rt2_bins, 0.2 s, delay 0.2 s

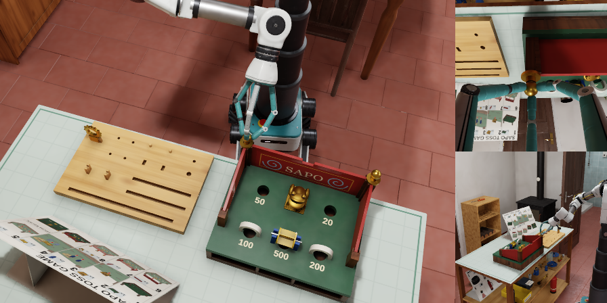R 552 -130 209, 64 -15 -76, 58 74 34, 16, tips 0 -15 197, 12 9 198, -11 8 198. Base. Camera 1247 -155 1241, -53 -2 -85, -7 100 2

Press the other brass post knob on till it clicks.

0 128 128 128 128 128 128 224 128 126 128 130 129 128 127 129 128 128 128 128
